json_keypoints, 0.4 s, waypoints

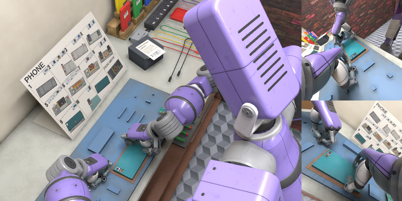R 416 -22 37, 1 1 -100, 100 0 1, 27, tips 18 19 107, 16 77 109, 6 44 74, -10 40 66. L 469 132 25, -6 0 -100, 14 99 -1, 5, tips 18 -33 107, 19 -59 108, 6 -45 63, -10 -43 55. Base. Camera 91 491 1057, 29 -56 -78, -88 -47 0
{"right": {"points": [414.3, -22.5, 157.2, 392.1, -21.7, 37.0, 438.9, -21.9, 37.4], "thumb": [18.3, 18.7, 106.9], "index": [16.1, 77.4, 108.9], "middle": [6.1, 43.7, 74.1], "ring": [-9.6, 40.0, 65.5]}, "left": {"points": [476.0, 132.2, 145.0, 470.8, 144.7, 25.1, 467.4, 120.2, 25.3], "thumb": [17.5, -32.6, 106.6], "index": [18.6, -59.3, 107.5], "middle": [6.3, -45.4, 62.9], "ring": [-10.0, -43.1, 55.4]}, "base": [0.0, 0.0, 0.000]}

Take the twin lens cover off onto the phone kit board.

{"right": {"points": [414.2, -22.4, 165.4, 393.4, -21.7, 45.2, 437.0, -21.9, 45.5], "thumb": [16.5, 19.4, 106.7], "index": [16.2, 73.9, 107.6], "middle": [6.1, 43.7, 74.2], "ring": [-9.6, 40.4, 65.6]}, "left": {"points": [478.9, 135.5, 131.9, 472.8, 146.3, 12.1, 469.9, 126.5, 12.1], "thumb": [17.2, -35.5, 104.6], "index": [19.1, -54.7, 104.6], "middle": [6.3, -45.5, 62.9], "ring": [-10.0, -42.7, 55.6]}, "base": [-0.3, 0.0, 0.000]}
